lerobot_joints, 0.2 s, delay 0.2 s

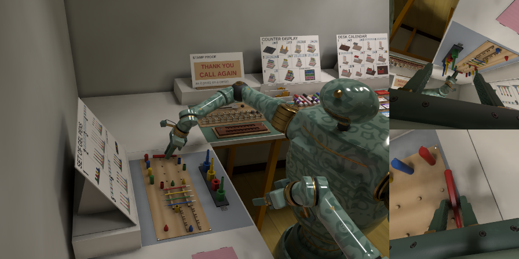R joints 123 97 -123 106 -130 66 21, 459 -569 16, 40 -16 -90, -38 -92 0, 25. L joints 91 38 -65 130 115 -76 21, 385 -7 197, -2 -71 -71, 100 -2 0, 80. Torso joints 218. Base. Camera 990 510 901, -45 -72 -53, -87 50 5
{"right_j1.pos": 123.3, "right_j2.pos": 97.3, "right_j3.pos": -123.5, "right_j4.pos": 105.6, "right_j5.pos": -130.0, "right_j6.pos": 66.1, "right_j7.pos": 20.6, "right_grip.pos": 22, "left_j1.pos": 91.4, "left_j2.pos": 37.8, "left_j3.pos": -65.4, "left_j4.pos": 130.3, "left_j5.pos": 115.1, "left_j6.pos": -75.7, "left_j7.pos": 21.1, "left_grip.pos": 73, "t1.pos": 218.1, "forward.pos": 0.0, "left.pos": 0.0, "turn_left.pos": 0.0}

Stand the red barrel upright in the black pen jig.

{"right_j1.pos": 123.3, "right_j2.pos": 97.3, "right_j3.pos": -123.4, "right_j4.pos": 105.6, "right_j5.pos": -130.0, "right_j6.pos": 66.3, "right_j7.pos": 20.5, "right_grip.pos": 9, "left_j1.pos": 91.4, "left_j2.pos": 37.8, "left_j3.pos": -65.4, "left_j4.pos": 130.3, "left_j5.pos": 115.1, "left_j6.pos": -75.7, "left_j7.pos": 21.1, "left_grip.pos": 73, "t1.pos": 218.1, "forward.pos": 0.1, "left.pos": -0.1, "turn_left.pos": 0.0}
